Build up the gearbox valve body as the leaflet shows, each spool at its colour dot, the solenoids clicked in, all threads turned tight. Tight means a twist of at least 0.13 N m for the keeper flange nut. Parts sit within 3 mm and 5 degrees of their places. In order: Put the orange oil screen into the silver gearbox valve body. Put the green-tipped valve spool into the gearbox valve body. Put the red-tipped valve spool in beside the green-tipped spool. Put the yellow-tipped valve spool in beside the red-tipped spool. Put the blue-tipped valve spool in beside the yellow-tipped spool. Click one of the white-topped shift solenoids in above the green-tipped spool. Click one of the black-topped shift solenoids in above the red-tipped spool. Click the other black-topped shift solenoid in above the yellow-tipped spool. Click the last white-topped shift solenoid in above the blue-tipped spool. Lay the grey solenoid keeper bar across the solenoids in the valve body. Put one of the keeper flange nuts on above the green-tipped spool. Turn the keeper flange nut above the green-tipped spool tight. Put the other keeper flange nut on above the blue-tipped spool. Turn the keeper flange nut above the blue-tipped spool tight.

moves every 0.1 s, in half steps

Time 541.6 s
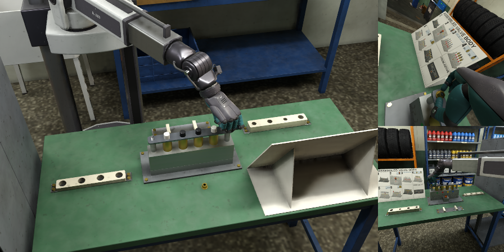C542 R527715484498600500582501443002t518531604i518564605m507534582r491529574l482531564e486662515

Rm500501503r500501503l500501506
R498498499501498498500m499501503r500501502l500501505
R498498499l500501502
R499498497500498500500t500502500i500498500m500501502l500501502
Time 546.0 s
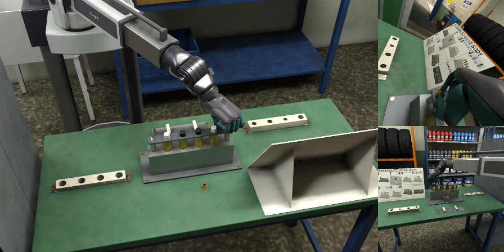C542 R527715484500600500590500456000t517534605i519561604m507536586r491532578l482532570e484662511

R496500498501524498500t500501498i500498498
R496500500503560499500t501506496i501494496m500499496r500499496l501500497
R496500503502584501500t501510495i502492495m500498496l502499496
R498498504500598500500m500498496r500499496
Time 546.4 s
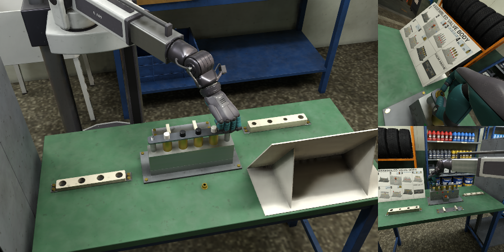C542 R527715484500600501560501420000t517534603i519560604m507535583r491531575l483531567e488662519

R498498504498608499500t501509496i502491495m500498496r500499496l502500496
R499498502498616499500i501490495m500498496r500499496l501499496
R501498503500618500500m500499496r500499496l501499496
R502500501500618500500m500499496r500499496l501499496
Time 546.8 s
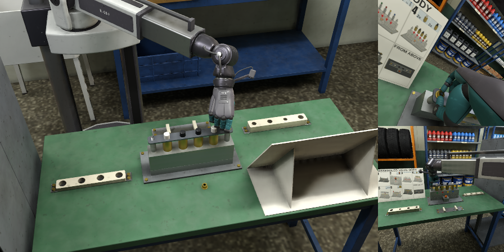C542 R526715485501600501478501402000t518535604i519560604m507533578r492530571l483530562e505662527

R500500500499618502500m500499496r500499496l501500497
R500500500499620502500m500499496r500499496
R500500500501594503500t501509495m500499496r500499496l500501498
R501500498501544503500
